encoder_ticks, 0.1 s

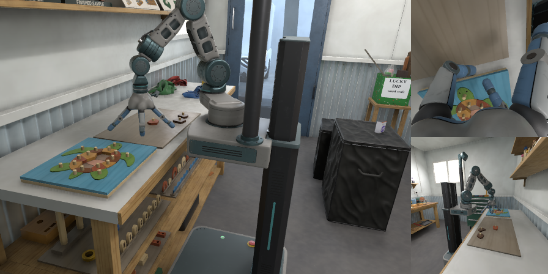R joints 55 -93 16 128 -1 35 -82, 394 51 873, 0 1 -100, -50 86 1, 27, tips 0 -23 157, 124 0 138, 0 23 158, -124 0 139. Torso joints 592. Base. Camera -183 1101 1309, 26 -89 -36, -96 -29 3
2678,991,2229,3507,2042,2452,1110,27,0,-23,157,124,0,138,0,23,158,-124,0,139,592,0,0,2048

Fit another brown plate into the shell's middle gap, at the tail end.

2741,1019,2194,3560,2048,2437,1048,27,0,-23,158,123,0,139,0,22,157,-123,0,139,592,0,0,2048
